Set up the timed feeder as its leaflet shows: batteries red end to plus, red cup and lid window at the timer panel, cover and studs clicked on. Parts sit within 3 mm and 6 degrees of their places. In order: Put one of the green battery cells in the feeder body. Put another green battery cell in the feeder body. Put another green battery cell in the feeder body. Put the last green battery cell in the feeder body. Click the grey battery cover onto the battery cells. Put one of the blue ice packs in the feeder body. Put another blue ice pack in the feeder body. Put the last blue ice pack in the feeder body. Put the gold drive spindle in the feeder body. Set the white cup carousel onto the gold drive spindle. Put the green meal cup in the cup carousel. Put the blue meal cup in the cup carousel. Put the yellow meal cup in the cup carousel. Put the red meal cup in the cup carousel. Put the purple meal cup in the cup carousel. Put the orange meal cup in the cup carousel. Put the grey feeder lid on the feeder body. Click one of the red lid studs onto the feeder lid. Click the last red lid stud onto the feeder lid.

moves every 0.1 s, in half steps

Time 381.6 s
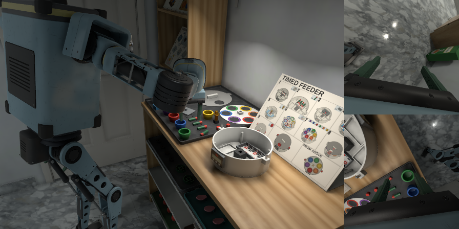C529 R517638491500600500401500487064e503574416 L321755549448576462416459535110e339637575

B509491569
B509492564
B508492559
B507493551
B506494543
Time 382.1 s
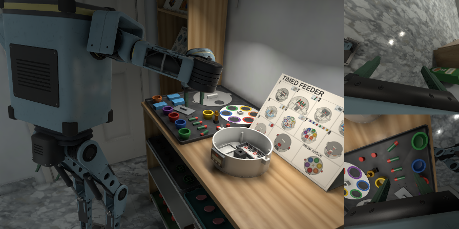C529 R523638524500600500407500464064e526574447 L318755533458576451410459514110e330637563

B505495534
B503497526
B502498516
B501499507
hold
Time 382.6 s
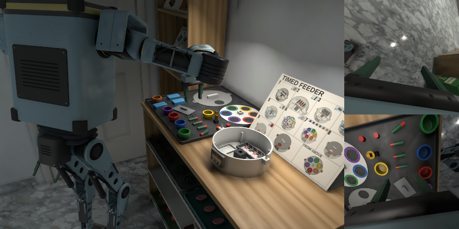C529 R523638536500600500410500456064e533575459 L318755528462576447409459506110e327637558

hold
R504510495
R509520488500502500500
R509534488
R506544491498502499500
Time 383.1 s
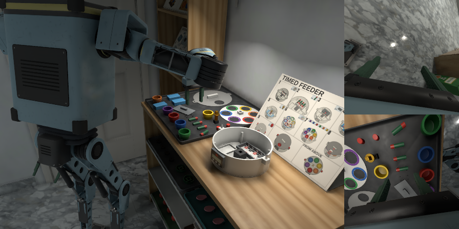C529 R524642534500600500410500457064e531577457 L318755528462576448409459506110e327637558

R504542495
R503534499
R500524500
R500514500
R500508500
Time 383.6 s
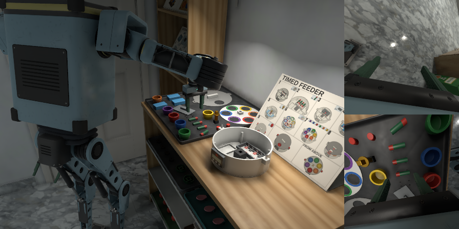C529 R525650533500600500410500457064e532578458 L318755528462576447409459506110e327637558

hold
hold
hold
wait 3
R497516501
R497534503500502500500
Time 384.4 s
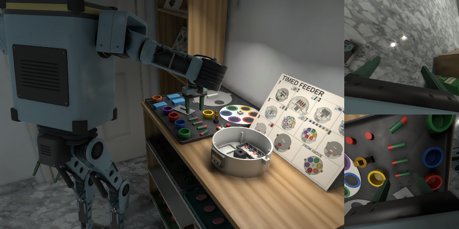C529 R524653533500600500410500457064e532579459 L318755528462576447409459506110e327637558

R496544505500504500500
R493546506
R494536504
R497522501
R500512500
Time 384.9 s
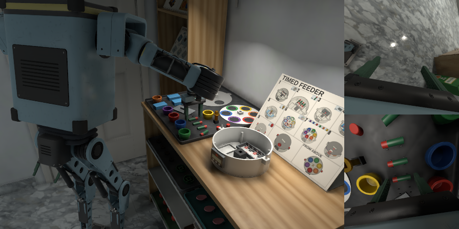C529 R523662535500600500409500459064e529588460 L318755528462576447409459506110e327637558

R500504500
hold
R500500500500500500480
R500500500
hold
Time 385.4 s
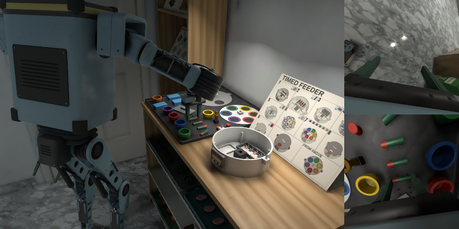C529 R523663535500600500409500459048e529588460 L318755528462576447409459506110e327637558

hold
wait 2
R500482500
R500460500
R503434497e517444494
R507418494502500501500e513440488
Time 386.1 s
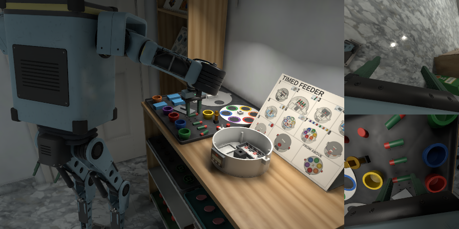C529 R523655534500600500409500459048e531581459 L318755528462576448409459506110e327637558

R510424487e496476473
R513440477e480518464
R521446469499498502500
R534456453e466528454
R548464433e457526445
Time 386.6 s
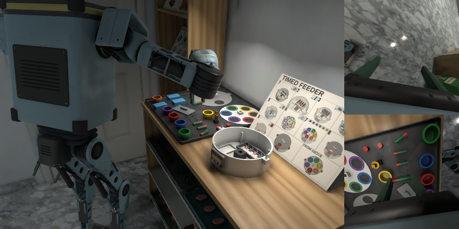C529 R529637527500600501409500458048e526583449 L318755528462576448409459506110e327637559

R558480419498498499500
R562496415498496499500
R564502414
R564504414500498500500
R562506415500498500500
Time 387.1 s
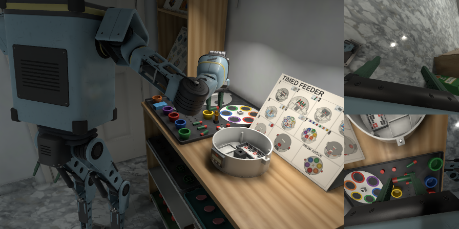C529 R546635505500600501410500456048e513589435 L318755528462576448409459506110e327637559

R562506415498498499500
R562504415498496499500
R562504415
R561504417500498500500
R560504418500498500500
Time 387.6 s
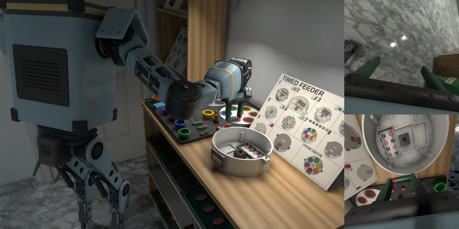C529 R563636481500600501411500453048e507589429 L318755528462576447409459506110e327637559

R555504425e502484494
R550504434498498499500
R540502447
R532502457500498500500
R523500468
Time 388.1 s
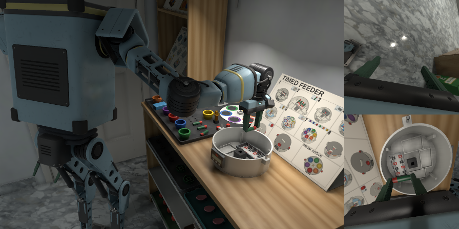C529 R575637464499600500412500452048e508586429 L318755528462576447409459506110e327637558

R516500481
R508500490
R503500497
hold
hold
hold
